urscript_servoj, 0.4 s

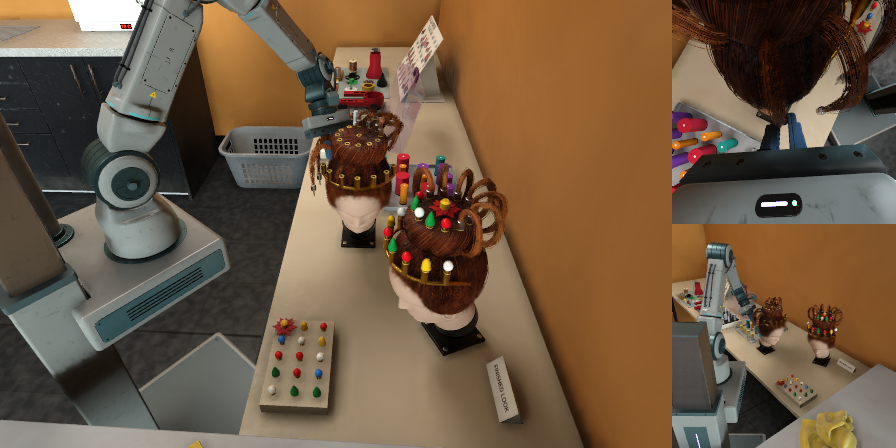R joints 9 30 5 109 -38 57 132, 499 -146 148, -18 -46 -87, -93 36 0, 11. Torso joints 518. Base. Camera -176 -779 674, 57 55 -61, 68 -74 -2
servoj([0.1612, 0.5195, 0.0913, 1.9005, -0.6591, 0.9986, 2.3063])
rq_move(229)
set_torso([0.518])
set_base([0.000, 0.000, 0.0000])

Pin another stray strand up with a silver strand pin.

servoj([0.1634, 0.4230, 0.1000, 1.8502, -0.6052, 1.1206, 2.2071])
rq_move(255)
set_base([0.000, 0.000, 0.0001])
